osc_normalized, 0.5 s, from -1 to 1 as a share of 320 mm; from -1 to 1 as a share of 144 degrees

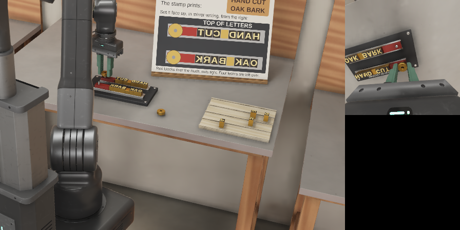R 540 232 900, 0 0 -100, -4 100 0, 25. Camera -921 -749 1800, 77 38 -52, 48 -88 7

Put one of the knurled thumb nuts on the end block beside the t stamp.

[-0.003, -0.003, 0.000, -0.001, -0.002, -0.431, 0.66]
